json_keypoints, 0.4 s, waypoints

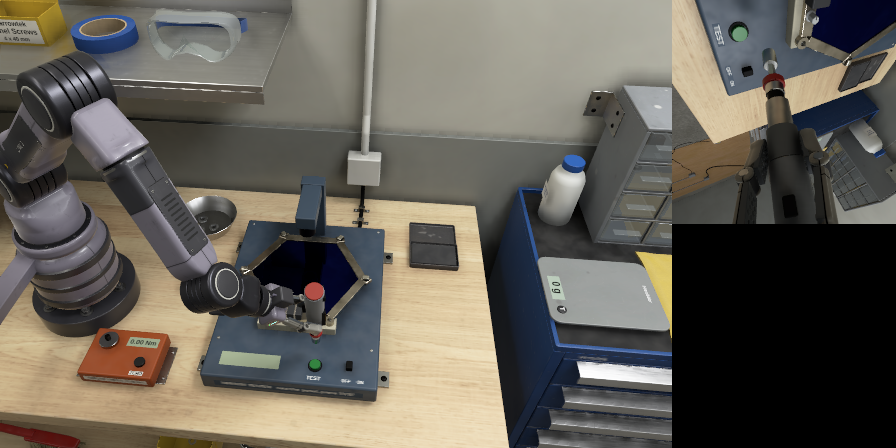R 504 -162 221, 56 38 -73, -27 92 27, 27. Camera 594 -647 887, -7 72 -69, 100 10 0
{"arm": {"points": [436.5, -207.8, 309.3, 510.3, -183.9, 214.9, 497.9, -140.7, 227.7]}}

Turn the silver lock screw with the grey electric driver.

{"arm": {"points": [409.7, -200.8, 317.2, 472.5, -157.2, 224.1, 459.8, -141.8, 224.9]}}
